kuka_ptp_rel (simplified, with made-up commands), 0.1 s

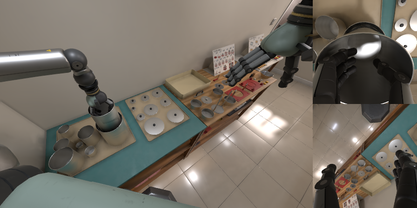R joints 159 29 -134 101 -82 54 52, 472 -237 598, 0 0 -100, 0 100 0, 126, tips 0 -75 145, 23 74 147, 0 74 147, -23 74 147. L joints 123 63 -129 112 -76 10 -99, 466 378 304, 0 -1 -100, 58 -82 1, 37, tips 0 28 145, 23 -25 146, 0 -27 147, -23 -26 147. Torso joints 937. Base. Camera 134 16 802, 66 12 -74, 18 -98 0

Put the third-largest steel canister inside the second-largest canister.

R: PTP_REL {A1 -0.03, A2 -0.03, A3 -0.01, A4 -0.05, A5 0.00, A6 0.01, A7 -0.03}
L: PTP_REL {A1 -2.31, A2 -0.20, A3 -0.35, A4 -0.52, A5 1.95, A6 -1.55, A7 -0.15}
L: GRIP(58.6)
